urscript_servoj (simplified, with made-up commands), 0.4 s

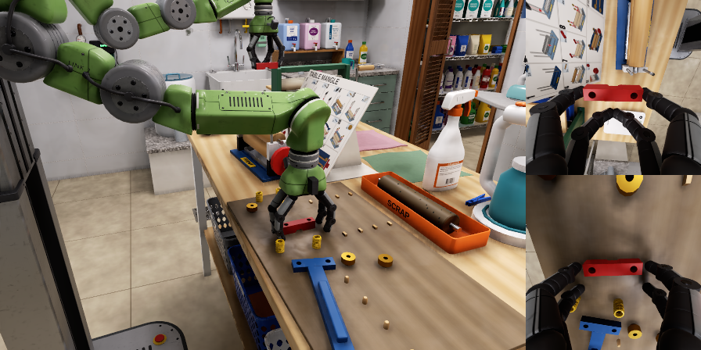R joints 14 -20 72 34 33 -104 21, 471 -294 26, 0 0 -100, 100 -4 0, 90, tips 19 -53 147, 18 53 147, -18 53 147, -18 -54 147. L joints 10 32 60 22 118 151 110, 626 289 303, 0 0 -100, -100 -3 0, 74, tips 18 44 146, 18 -46 147, -18 -5 147, -18 5 147. Torso joints 839. Base. Camera 147 -877 443, 34 85 -40, 93 -38 -1
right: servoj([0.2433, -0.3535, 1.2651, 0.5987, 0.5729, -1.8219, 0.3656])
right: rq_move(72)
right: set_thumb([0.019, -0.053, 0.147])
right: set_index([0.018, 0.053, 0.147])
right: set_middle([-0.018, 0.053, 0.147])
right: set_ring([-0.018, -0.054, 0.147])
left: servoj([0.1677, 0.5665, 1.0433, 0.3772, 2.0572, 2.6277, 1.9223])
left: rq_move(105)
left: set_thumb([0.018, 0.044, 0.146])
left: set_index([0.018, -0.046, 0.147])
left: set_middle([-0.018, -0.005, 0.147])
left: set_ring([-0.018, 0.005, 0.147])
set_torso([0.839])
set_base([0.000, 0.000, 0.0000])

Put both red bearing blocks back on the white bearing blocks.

right: servoj([0.2422, -0.3590, 1.2665, 0.6042, 0.5687, -1.8164, 0.3649])
right: rq_move(89)
right: set_thumb([0.018, -0.047, 0.147])
right: set_index([0.018, 0.049, 0.147])
right: set_middle([-0.018, 0.049, 0.147])
right: set_ring([-0.018, -0.050, 0.147])
left: servoj([0.1676, 0.5674, 1.0429, 0.3766, 2.0571, 2.6279, 1.9223])
left: rq_move(135)
left: set_thumb([0.018, 0.024, 0.143])
left: set_index([0.018, -0.016, 0.142])
left: set_middle([-0.018, 0.024, 0.131])
left: set_ring([-0.018, -0.023, 0.131])
